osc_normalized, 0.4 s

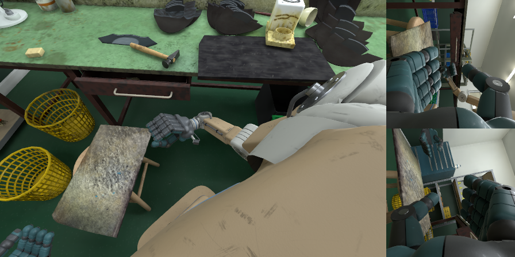R 463 -136 590, 18 96 21, 12 -23 97, 51, tips 0 -40 180, 43 37 183, 14 37 183, -14 37 183, -43 37 183. L 424 382 590, 58 -81 4, -2 3 100, 49, tips 0 39 180, 43 -36 183, 14 -36 183, -14 -36 183, -43 -36 183. Camera 107 -43 1202, 40 -34 -85, -65 -76 0

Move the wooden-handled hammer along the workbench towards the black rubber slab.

[-0.080, 0.101, 0.296, -0.217, -0.278, -0.063, 0.34, 0.000, 0.000, 0.000, 0.000, 0.000, 0.000, 0.000, 0.000, 0.000, 0.000, 0.000, 0.000, 0.000, 0.000, 0.000, 0.000, 0.000, 0.000, 0.000, 0.000, 0.000, 0.37, 0.000, 0.000, 0.000, 0.000, 0.000, 0.000, 0.000, 0.000, 0.000, 0.000, 0.000, 0.000, 0.000, 0.000, 0.000]
